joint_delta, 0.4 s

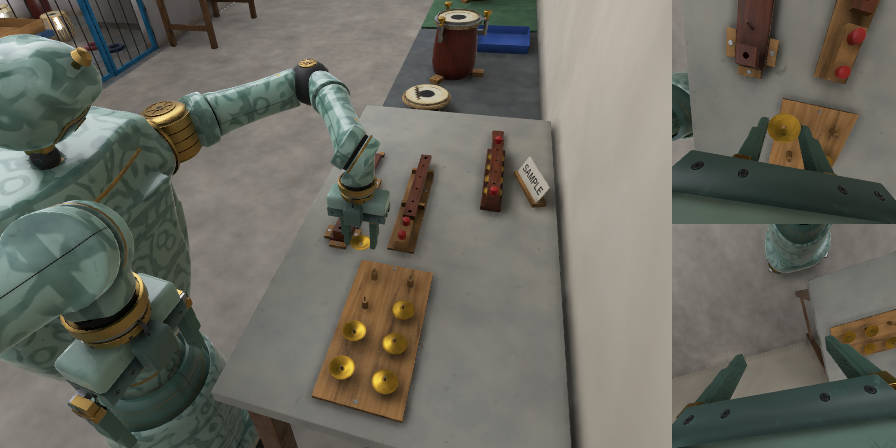R joints 141 45 -99 116 -97 117 -149, 410 -182 272, 0 0 -100, 0 100 0, 110. L joints 106 58 -93 114 125 -107 4, 476 268 90, 1 0 -100, 100 6 1, 43. Torso joints 235. Base. Camera 706 -316 713, -32 66 -68, 92 37 -7

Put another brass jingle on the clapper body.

L488670516545505474388490 B500500500
